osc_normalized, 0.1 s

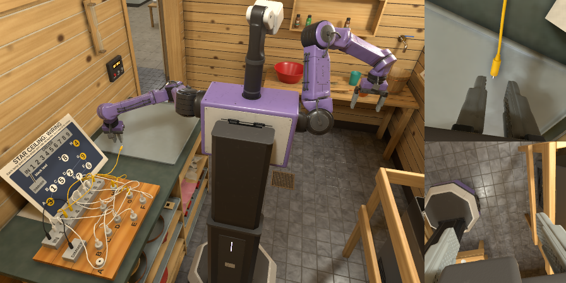R 348 -473 360, 0 0 -100, 0 -100 0, 94. L 177 684 83, 22 5 -97, -23 97 0, 23. Base. Camera -877 -84 1023, 76 19 -62, 24 -97 1

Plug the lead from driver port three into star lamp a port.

[0.000, 0.000, 0.000, 0.000, 0.000, 0.000, -1.00, 0.001, 0.000, -0.026, 0.016, -0.046, 0.000, 0.50, 0.000, 0.000, 0.000]
